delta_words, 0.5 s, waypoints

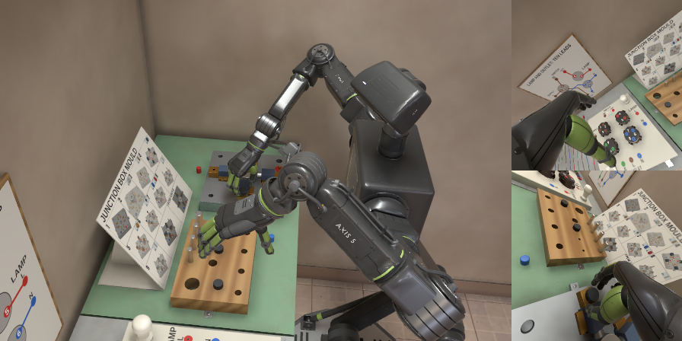R -8 1079 1225, 0 100 1, -78 0 -62, 36, tips 15 21 124, 24 72 126, 6 72 125, -10 40 66, -21 39 60. L -12 702 633, 0 100 0, 100 0 -10, 96, tips 15 12 123, 21 -106 124, 4 -106 125, -13 -107 122, -28 -104 102. Base. Camera 1173, 2 63 77, 100 -3 0

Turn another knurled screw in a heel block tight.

R right 0 cw 2 close 16t500508500i500491500m500491500r500500500l501500499 L right 0 B500500500
